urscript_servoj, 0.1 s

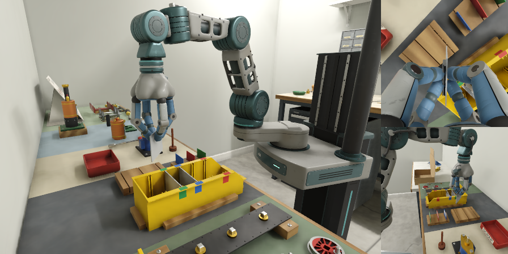R joints 15 -39 19 79 0 81 -86, 595 124 1010, 1 0 -100, -33 94 0, 10, tips 0 -14 157, 16 0 156, 0 15 157, -15 0 157. Torso joints 531. Base. Camera 644 684 1188, -25 -93 -28, -97 26 -1
servoj([0.2617, -0.6830, 0.3339, 1.3863, 0.0055, 1.4156, -1.4942])
rq_move(239)
set_thumb([0.000, -0.014, 0.157])
set_index([0.016, 0.000, 0.156])
set_middle([0.000, 0.015, 0.157])
set_ring([-0.015, 0.000, 0.157])
set_torso([0.531])
set_base([0.000, 0.000, 0.0000])

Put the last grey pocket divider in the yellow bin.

servoj([0.2194, -0.6714, 0.2638, 1.4833, -0.0142, 1.3949, -1.0775])
rq_move(255)
set_thumb([0.000, -0.005, 0.153])
set_index([0.003, 0.000, 0.150])
set_middle([0.000, 0.000, 0.150])
set_ring([-0.002, 0.000, 0.150])
set_base([0.000, 0.000, 0.0004])
